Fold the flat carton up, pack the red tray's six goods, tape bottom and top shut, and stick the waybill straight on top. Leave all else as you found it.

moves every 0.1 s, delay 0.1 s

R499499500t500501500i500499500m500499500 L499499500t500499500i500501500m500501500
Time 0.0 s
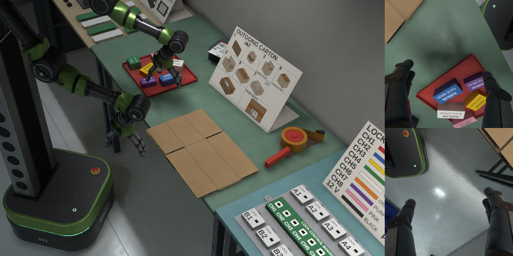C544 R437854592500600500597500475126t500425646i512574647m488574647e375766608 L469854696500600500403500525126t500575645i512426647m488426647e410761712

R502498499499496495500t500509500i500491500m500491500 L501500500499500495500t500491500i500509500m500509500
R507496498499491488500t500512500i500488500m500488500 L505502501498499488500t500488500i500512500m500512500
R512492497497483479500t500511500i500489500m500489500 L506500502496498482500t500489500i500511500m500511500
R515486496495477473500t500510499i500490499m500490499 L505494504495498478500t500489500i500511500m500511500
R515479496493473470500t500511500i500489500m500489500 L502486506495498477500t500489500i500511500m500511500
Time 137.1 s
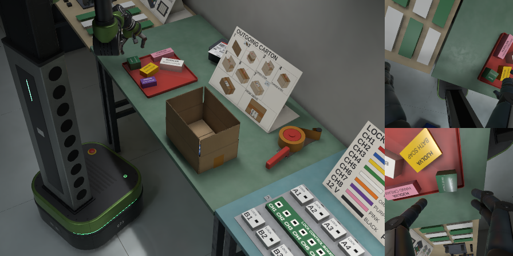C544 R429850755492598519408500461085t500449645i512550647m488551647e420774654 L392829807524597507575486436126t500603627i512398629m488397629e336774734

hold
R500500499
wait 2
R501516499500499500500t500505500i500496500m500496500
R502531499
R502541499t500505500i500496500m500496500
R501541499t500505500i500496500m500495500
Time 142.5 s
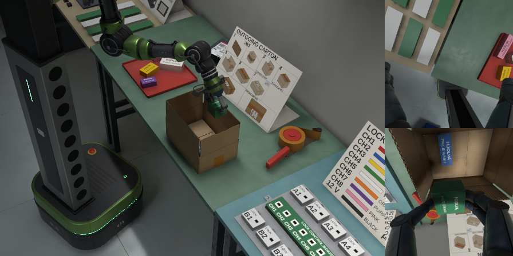C544 R525817615518598512447499585049t500468645i512534646m488534647e428774659 L392829807524597507575486436126t500603627i512398629m488397629e336774734

hold
R500520498
R500540498
R501560499500501500500
R502568501
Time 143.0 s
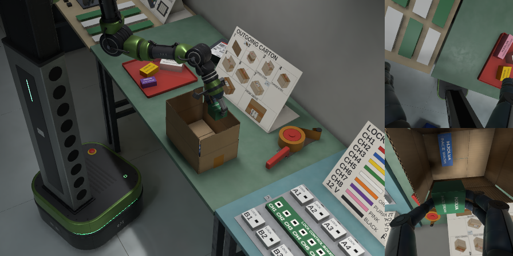C544 R525825615517598511447499585049t500468645i512534646m488534647e428774659 L392829807524597507575486436126t500603627i512398629m488397629e336774734

R505572504
R507573506
R506569505
R503563503
R501550501
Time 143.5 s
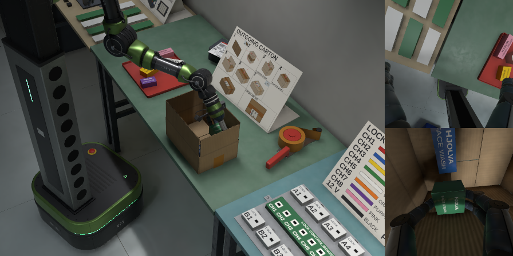C544 R528855616517598511448499585049t500468645i512534646m488534647e434773656 L392829807524597507575486436126t500603627i512398629m488397629e336774734

R499537501
R499521500
hold
R499502500
hold
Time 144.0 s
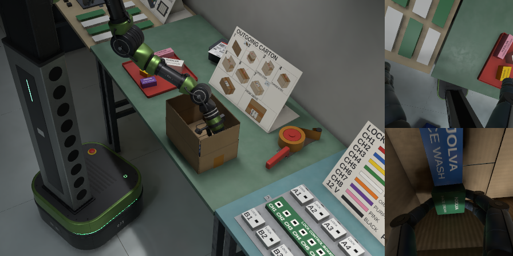C544 R528867616517598511448500585049t500468645i512534646m488534647e439772655 L392829807524597507575486436126t500603627i512398629m488397629e336774734

hold
hold
hold
R498499499
hold
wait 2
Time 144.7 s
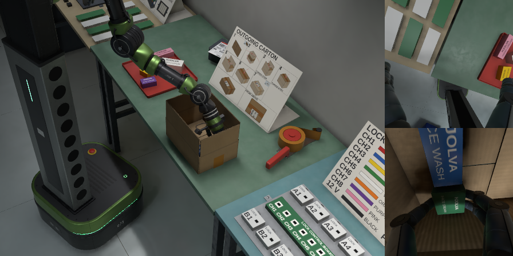C544 R528867616518598511448500585051t500467645i512535646m488535647e439772655 L392829807524597507575486436126t500603627i512398629m488397629e336774734

Rt500514497i500488498m500487498
Rt500505499i500496499m500496499
Rt500499500i500501500m500501500
Rt500498500i500502500m500502500
Rt500497500i500503500m500503500
Rt500496500i500504500m500504500
Rt500487500i500511500m500511500
Rt500486500i500511500m500511500
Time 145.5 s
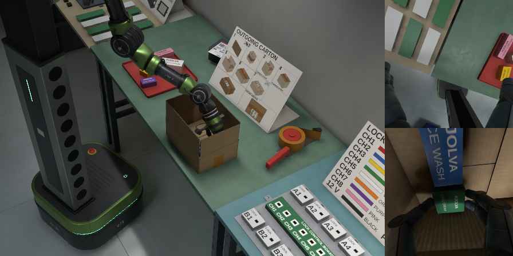C544 R528867616518598511448500585062t500461645i512540647m488540647e439772655 L392829807524597507575486436126t500603627i512398629m488397629e336774734

hold
Rt500495500
Ri500502500m500502500
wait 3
R499497500
R499486500
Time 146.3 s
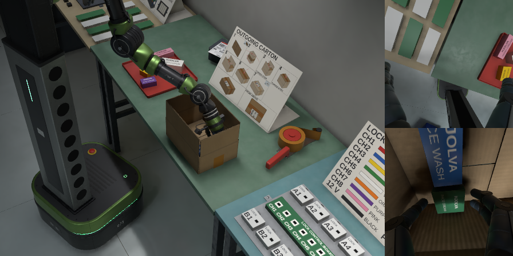C544 R528867616518598511448500585082t500450645i512549647m488549647e439772655 L392829807524597507575486436126t500603627i512398629m488397629e336774734

R498471500
R494451501
R490436503
R486426505
R484421506
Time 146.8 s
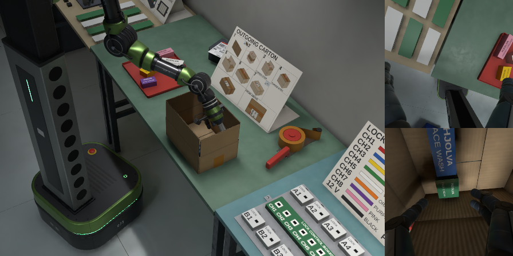C544 R526848617518598511448500585082t500450645i512549647m488549647e429774659 L392829807524597507575486436126t500603627i512398629m488397629e336774734

R485418507
R485420510
R480432526500498501500
R473449543499497503500
R465470560498496504500
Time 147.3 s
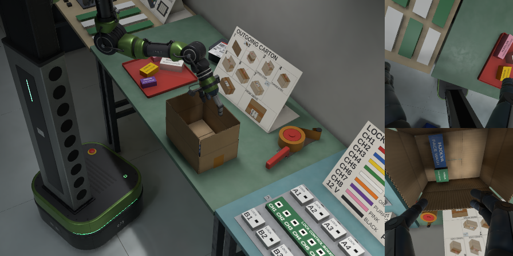C544 R519818625517598510447500585082t500450645i512549647m488549647e419774663 L392829807524597507575486436126t500603627i512398629m488397629e336774734

R460486569497496505500
R457496573497495506500
R456500574497495506500
R457501574497494506500
R457502574497494506500
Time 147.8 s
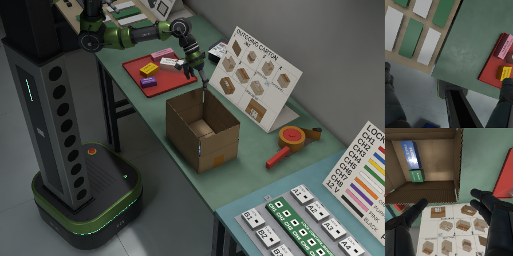C544 R503815654509599506441501581082t500450645i512549647m488549647e402773662 L392829807524597507575486436126t500603627i512398629m488397629e336774734

R457502573497495505500
R458502574496495505500
R458502574496495505500
R458502575496494506500
R457502575497494506500
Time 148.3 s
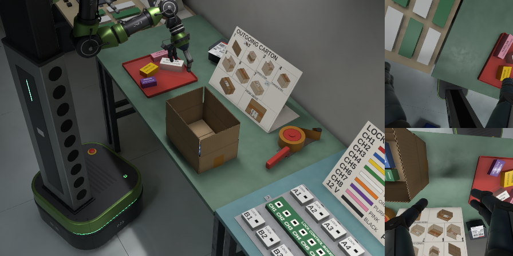C544 R486816685502600500435501576082t500450645i512549647m488549647e402772651 L392829807524597507575486436126t500603627i512398629m488397629e336774734

R457502575497494506500
R456502575499492503500
R456502575501489501500
R456505574503487500500
R457510573504486500500
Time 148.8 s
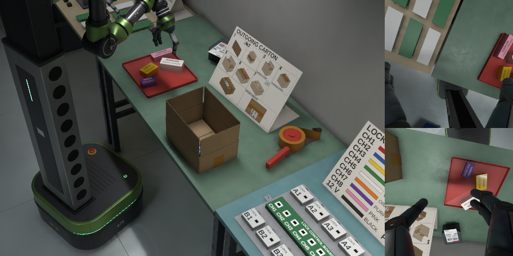C544 R469817716499600498426501568082t500450645i512549647m488549647e415774654 L392829807524597507575486436126t500603627i512398629m488397629e336774734

R459520570503489502500
R462533566500492505500
R468549557494498508500
R475563546488502510500
R483574532487504508500
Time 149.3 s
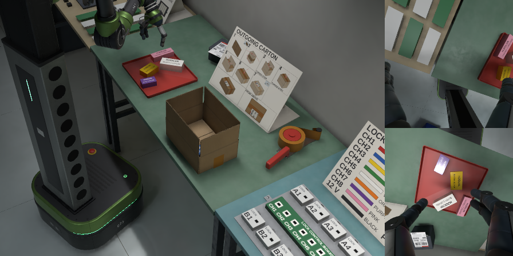C544 R455832742493600493421498561082t500450645i512549647m488549647e422774673 L392829807524597507575486436126t500603627i512398629m488397629e336774734

R489575519489504506500
R494555508
hold
R499510499
hold
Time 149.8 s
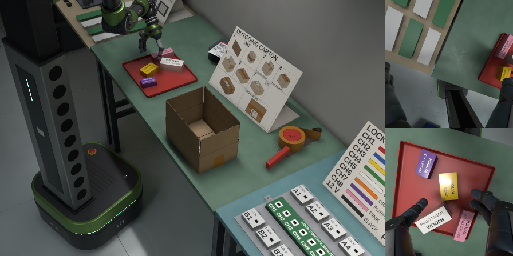C544 R452852747487598484423500564082t500450645i512549647m488549647e425771687 L392829807524597507575486436126t500603627i512398629m488397629e336774733

hold
hold
R499516500t500506500i500495500m500495500
R498531500500499500500
R498541499t500506500i500495500
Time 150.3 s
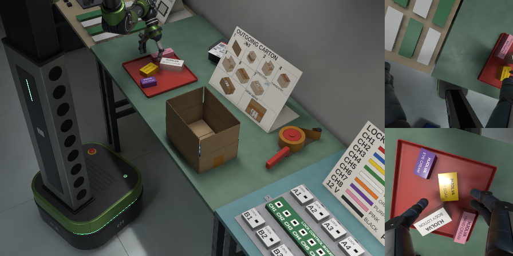C544 R452858747487598484423500563073t500455645i512545647m488545647e426771688 L392829807524597507575486436126t500603627i512398629m488397629e336774734

R499540499t500506500i500495500m500495500
R499534498t500505500i500495500m500495500
R499527499t500505500i500495500m500495500
R500517499t500505500i500495500m500495500
Rt500505500i500495500m500495500
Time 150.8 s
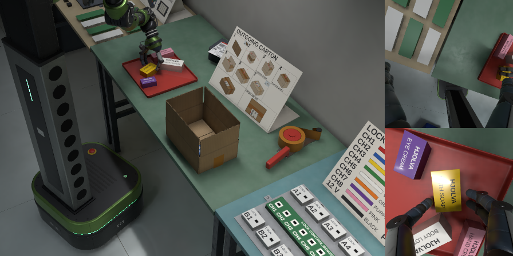C544 R451870747487598484422500563061t500462645i512539647m488539647e428768697 L392829807524597507575486436126t500603627i512398629m488397629e336774734

Rt500505500i500495500m500495500
Rt500501500i500495500m500495500
Rt500499500i500495500m500495500
Ri500495500m500495500
Ri500495500m500495500
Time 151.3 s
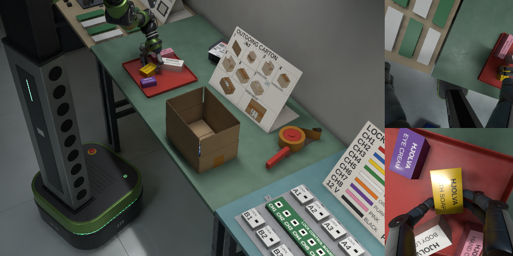C544 R452871747487598484422500563051t500464645i512532647m488532647e428767697 L392829807524597507575486436126t500603627i512398629m488397629e336774734

R499497499i500495500m500495500
R500487499i500499500m500495500
R500472499t500504500i500498500m500498500
R500451499t500512498i500493498m500494498
R500433499t500519496i500487497m500489497
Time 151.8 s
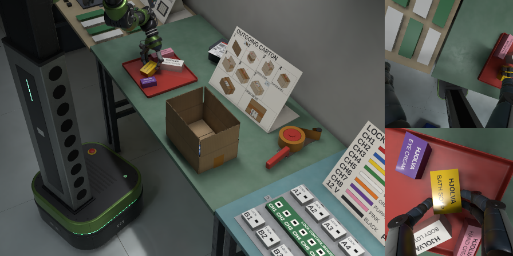C544 R452863747487598484422500563049t500464645i512530647m488529647e426770692 L392829807524597507575486436126t500603627i512398629m488397629e336774734

R500422497504499500500t500519495i500486496m500486496
R501417494507497498500t500518496i500488497m500481495
R504418486512495496500i500487497
R508421476515493494500
R514430461513493493500t500517496
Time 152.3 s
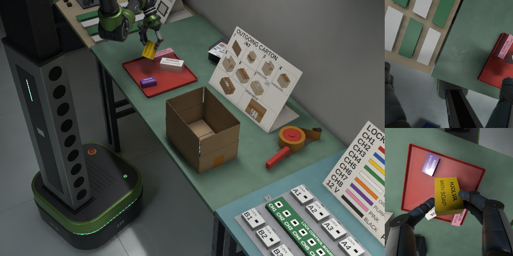C544 R453831744492600495419496559044t500467645i512526646m488530647e422774673 L392829807524597507575486436126t500603627i512398629m488397629e336774734

R520441448508496492500
R526458437502501494500
R530473430496506497500
R533487426492510501500
R534496425490513504500
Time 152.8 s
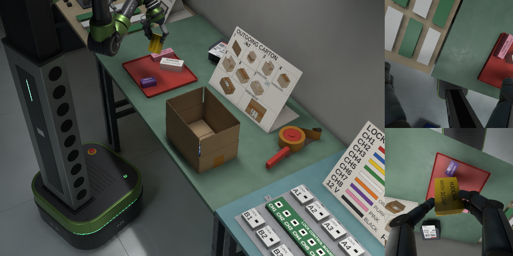C544 R463814719498600499420499560044t500467645i512526646m488530647e415774653 L392829807524597507575486436126t500603627i512398629m488397629e336774734

R535501424489516507500
R535503423489517508500
R535504422491516508500
R534504422493513506500
R533504421496510504500
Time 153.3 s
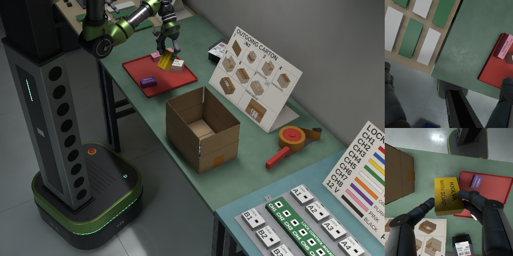C544 R477815688485598489435499576044t500467645i512526646m488530647e408773653 L392829807524597507575486436126t500603627i512398629m488397629e336774734

R533504421497508501500
R533504421498506500500
R534505422499505499500
R534504422499505499500
R534504421499505499500
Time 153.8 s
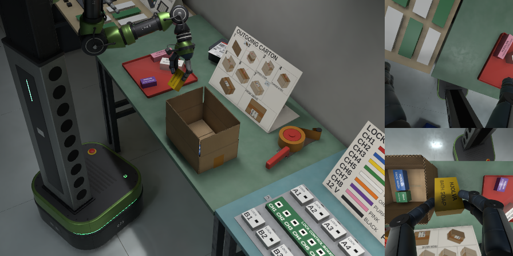C544 R492817654482598490444498583044t500467645i512526646m488530647e406773660 L392829807524597507575486436126t500603627i512398629m488397629e336774734

R534504421498505499500
R533504424498504499500
R524503445
R513501468
hold
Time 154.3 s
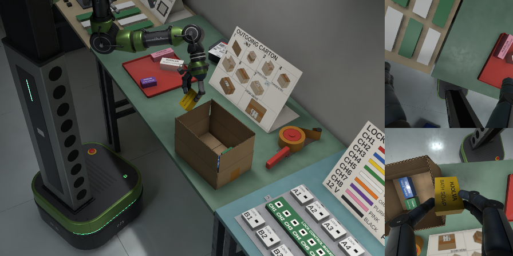C544 R502819631482598490447499585044t500467645i512526646m488530647e417774663 L392829807524597507575486436126t500603627i512398629m488397629e336774734

R500499496499500499500
R499499499
hold
R499492500
R499480500
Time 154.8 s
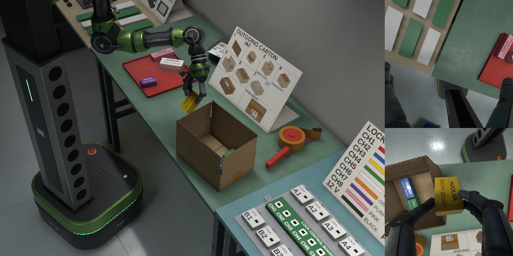C544 R502818630482598489448500585044t500467645i512526646m488530647e418774663 L392829807524597507575486436126t500603627i512398629m488397629e336774734

R500470496500499500500
R504469488501497502500
R509476475501495505500
R517487459502493507500
R522497447503491509500
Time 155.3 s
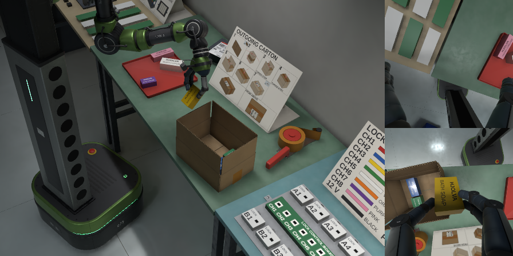C544 R504808624479597489444497583044t500467645i512526646m488530647e424774662 L392829807524597507575486436126t500603627i512398629m488397629e336774734

R525504440503490510500
R522517447503491509500
R515536462501493506500
R507554480
R501565492i500486496m500481495
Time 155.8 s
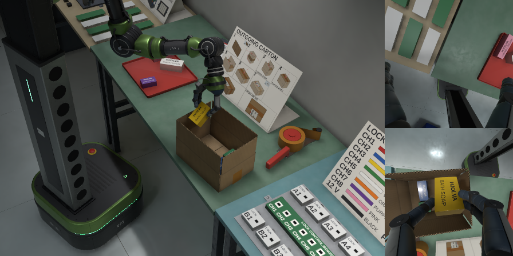C544 R512818605469594490436486576044t500467645i512526646m488530647e438772655 L392829807524597507575486436126t500603627i512398629m488397629e336774734

R498570498
R496572499500500499500
R495571499
R495569498
R494561497
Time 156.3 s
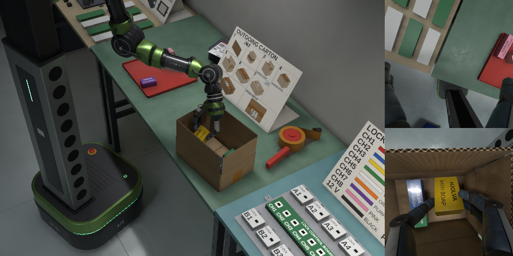C544 R512847604468594490436486575044t500467645i512526646m488530647e440772654 L392829807524597507575486436126t500603627i512398629m488397629e336774734

R493549496
R493533497
hold
R497506500
hold
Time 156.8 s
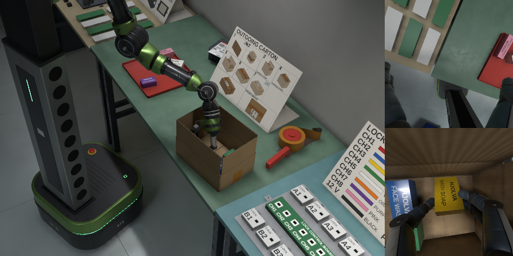C544 R510861602469594490436487575044t500467645i512526646m488530647e443771652 L392829807524597507575486436126t500603627i512398629m488397629e336774734

hold
hold
Rt500512498i500489497m500485497
Rt500504499i500496499m500495499
Rt500499500i500501500m500501500
R500500500t500499500i500502500m500502500
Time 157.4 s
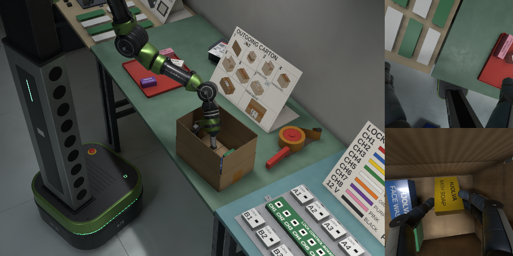C544 R510861603469595490436487575046t500466645i512526646m488531647e443771653 L392829807524597507575486436126t500603627i512398629m488397629e336774734

Rm500501500
R501503501
R502505502
R503507503
R503509504
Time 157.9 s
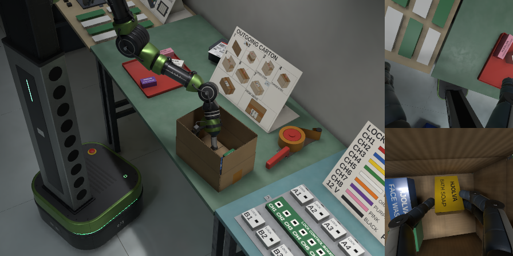C544 R511862603469595490436487575048t500465645i512527646m488532647e445770652 L392829807524597507575486436126t500603627i512398629m488397629e336774734

R503511504m500499500
R503512503i500501500m500500499
R503512503t500502500i500505500
R501512502
R501508501
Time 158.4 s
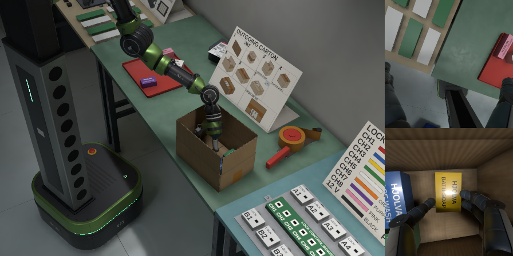C544 R513868605469595490436487575049t500466645i512531646m488533646e449769651 L392829807524597507575486436126t500603627i512398629m488397629e336774734

hold
R499502501t500501501m500499501
Rt500502500i500498500m500498500
Rt500505500i500495500m500496500
Rt500505499
Rt500502500i500498500m500499500
Rt500499500i500501500m500501500
Rt500498500i500502500m500502500
Rt500497500i500503500m500504500
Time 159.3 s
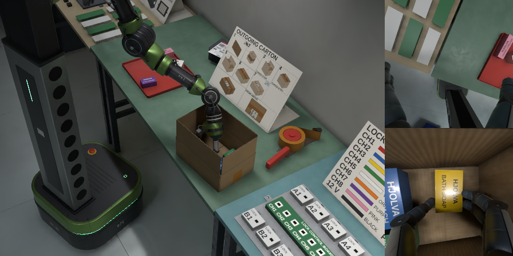C544 R513869605469594490436487575050t500466645i512533646m488533647e450768651 L392829807524597507575486436126t500603627i512398629m488397629e336774734

Rt500496500i500504500m500505500
Rt500492500i500508500m500508500
Rt500492500i500508500m500507500
hold
Rm500503500
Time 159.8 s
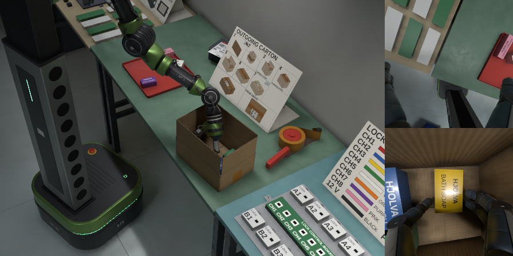C544 R513869605469595490436487575067t500458645i512541646m488541647e450768651 L392829807524597507575486436126t500603627i512398629m488397629e336774734

hold
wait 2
R499492500
R499479499
R501461498
R503444496
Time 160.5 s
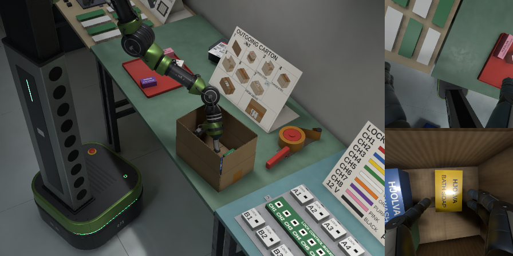C544 R513864605469595490436487575070t500456645i512543646m488543647e447770652 L392829807524597507575486436126t500603627i512398629m488397629e336774734

R506430495
R508422494
R505424500501503499500
R500431510502510496500
R491445529503521491500
